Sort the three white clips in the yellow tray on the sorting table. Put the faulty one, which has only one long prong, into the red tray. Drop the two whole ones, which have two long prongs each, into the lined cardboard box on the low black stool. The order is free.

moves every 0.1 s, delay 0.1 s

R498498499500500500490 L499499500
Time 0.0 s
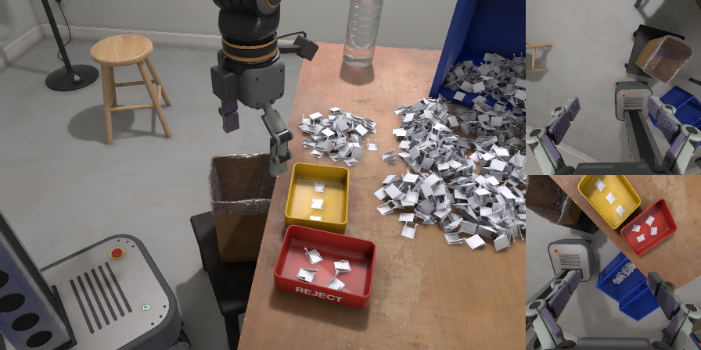C543 R494593363500600500557500418106e454485313 L442593527500600500557500418106e375543481

R504497501500497499500
R510496508500493499500
R517496515500489500487
R520496520500485500500 L498499500
R522497522500481500485
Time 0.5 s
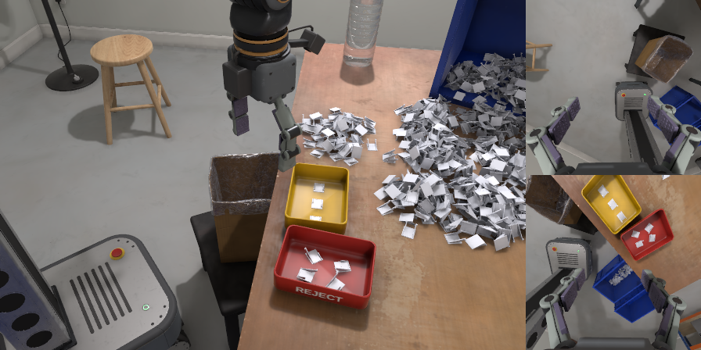C543 R498592365500600500562500422091e447498312 L442593527500600500557500418106e375543481

R523497523500479499500
R523497522500479499487
R523496520499479499500
R522496519499479499487
R522496519500478499500
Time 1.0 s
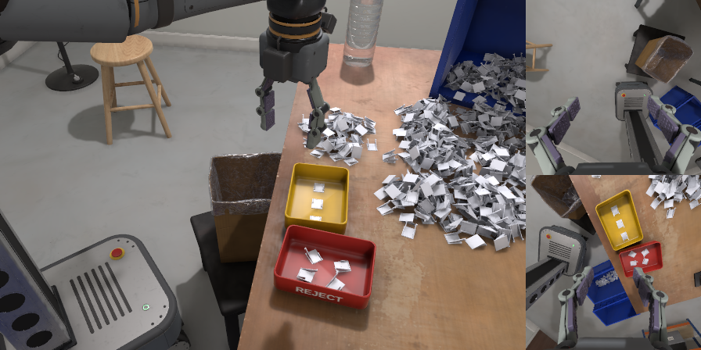C543 R509591374500600500584500445066e443523325 L442593528500600500557500418106e375543481

R522496520500478499486
R524496521500479500500
R524496522500480500486
R524496521500482499500
R520496518500486499500
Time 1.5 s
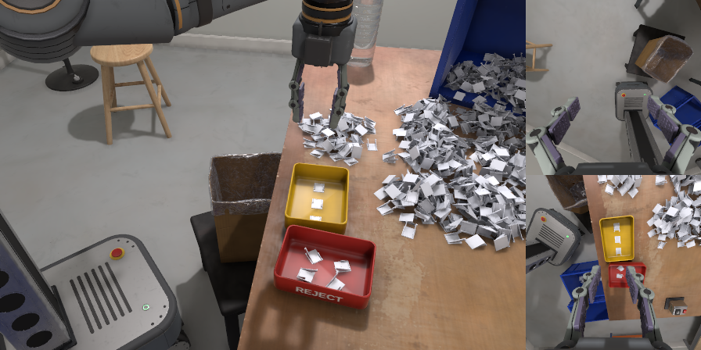C543 R519590383499600500597501474040e448532341 L442593527500600500557500418106e375543481

R512497511499492499500
hold
R500498501500499499500
hold
hold
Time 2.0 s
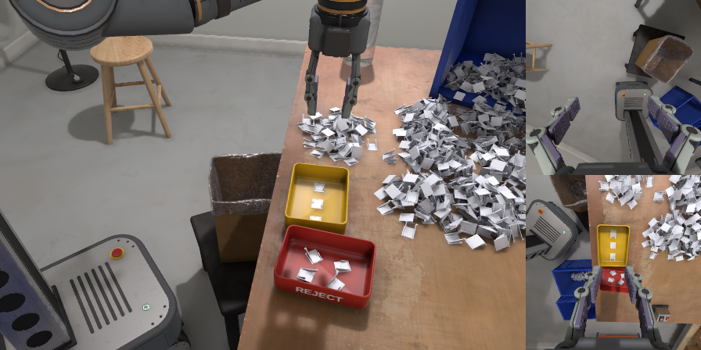C543 R524589387500600500599500484040e451534350 L442593528500600500557500418106e375543481

hold
hold
hold
R497498500
hold
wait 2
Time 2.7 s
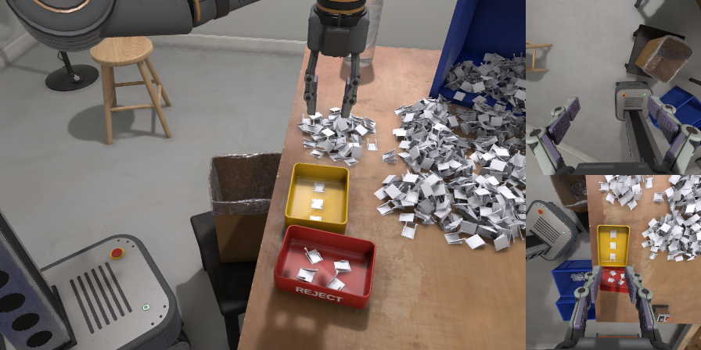C543 R523589387500600500599500484040e451534349 L442593528500600500557500418106e375543481

hold
L499500500
R499503500e501505503 L499504500e501504501
R498509500e501511503 L498510500e501510501
R498518500e501520503 L498518500e501518501
R499524500e500525503 L498525500e501523501
R499531500e500529505 L499531500e501526501
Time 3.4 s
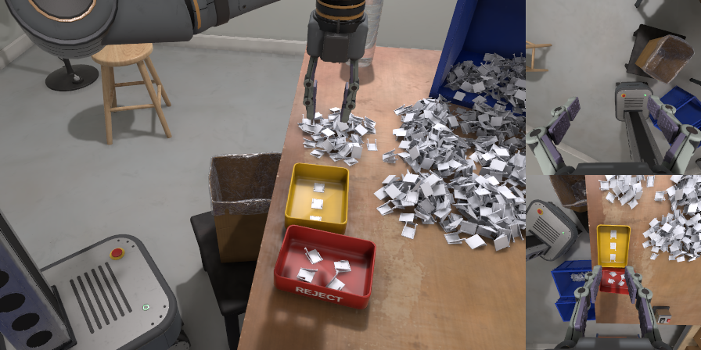C543 R523592387500600500599500484039e451537349 L442596527500600500557500418106e375545481

R499531500e500529505 L499532500e501527501
R498529500e500529504 L499529500e501526501
R498526500e500527503 L499526500e501526501
R498525500e501527503 L499525500e501525501
R498523500e501526502 L499524500e501525501
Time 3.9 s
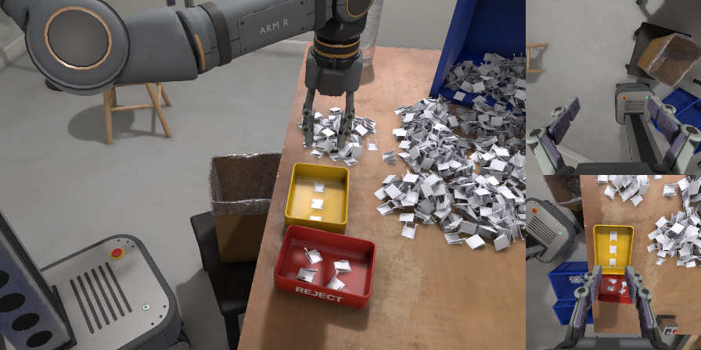C543 R523605387500600500599500484040e451548350 L442609527500600500557500418106e375557481

R499523500e501526502 L499524500e501525501
R499523500e501526502 L499524500e501525501
R499525500e501527503 L499525500e501525501
R499525500e501527503 L498525500e501526501
R498525500e501527503 L498525500e501526501
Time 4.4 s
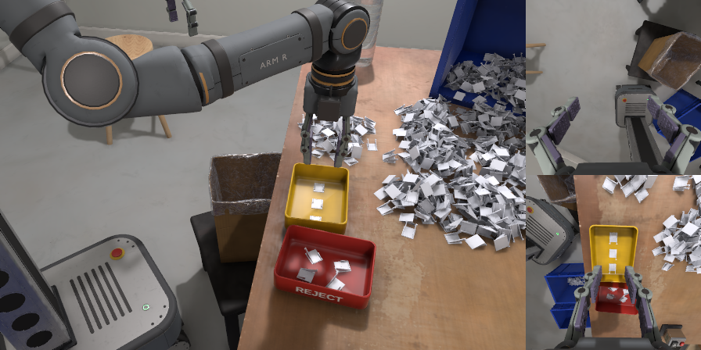C543 R523616387500600500599500484039e451559350 L442620527500600500557500418106e375568481

R498524500e501527503 L498525500e501526501
R498522500e501526502 L499523500e501525501
R499517500e502524501 L499518500e502524501
L499510500e502516502
R499503500
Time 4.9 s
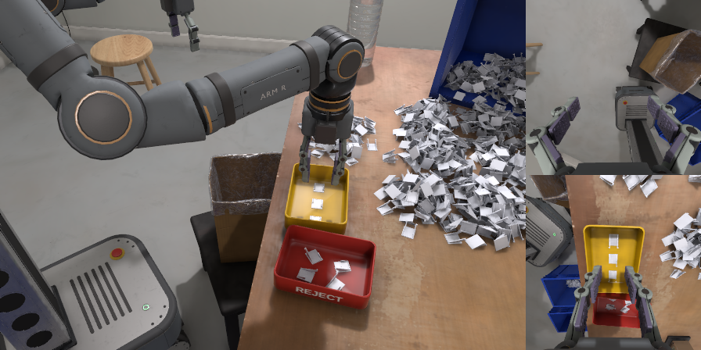C543 R523626387500600500599500484040e451570349 L442629527500600500557500418106e375579481

hold
hold
hold
hold
R498510500
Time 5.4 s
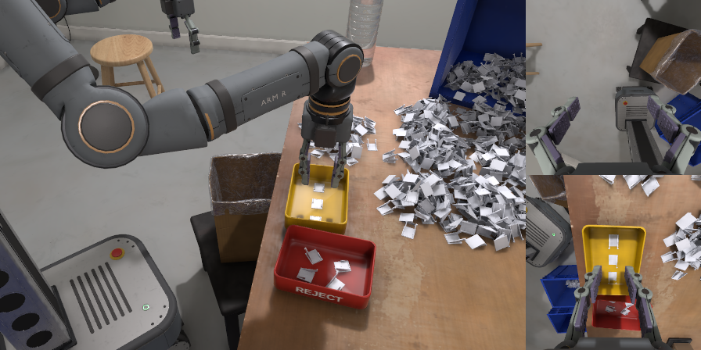C543 R523627387500600500599500484040e451572349 L442631527500600500557500418106e375581481

R498521499
R497529499500501500500
R498528499
R498522500
R498516500
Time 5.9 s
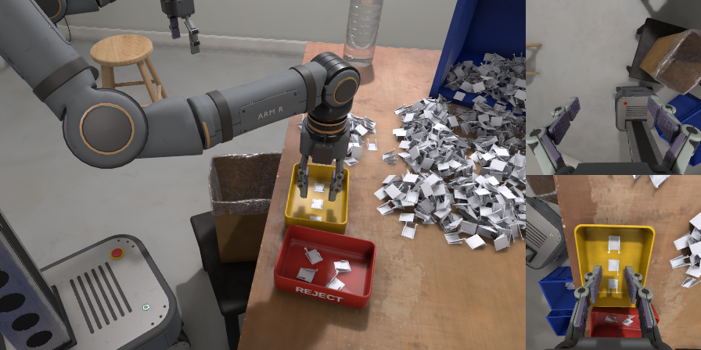C543 R523636387500600500599501483040e450574351 L442631527500600500557500418106e375581481

R498509500
hold
R499501499
hold
R499499500499500500476
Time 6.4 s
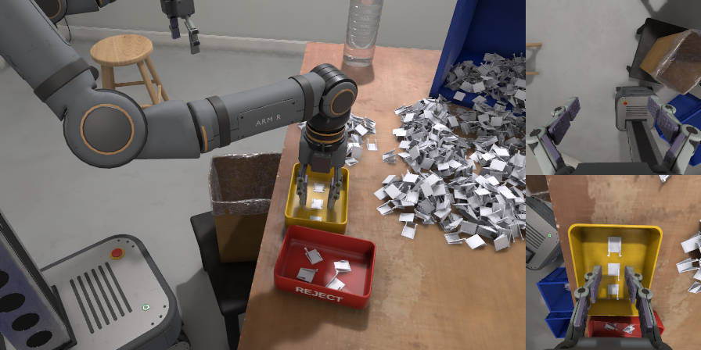C543 R523640387500600500599500483040e449575353 L442631527500600500557500418106e375581481

hold
hold
hold
hold
hold
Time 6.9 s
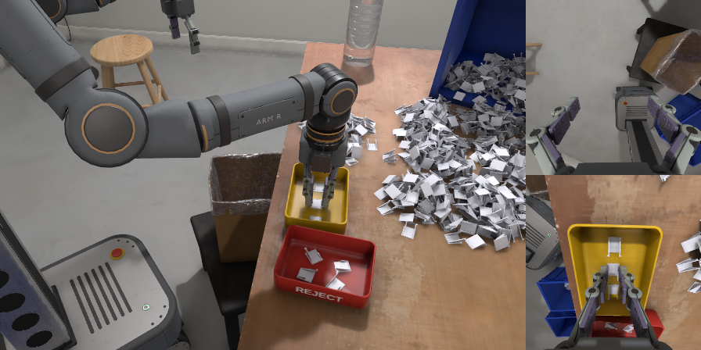C543 R523640387500600500599500483018e449575353 L442631527500600500557500418106e375581481

R499492500
R499480500
R499469500
R499464500
R498470500
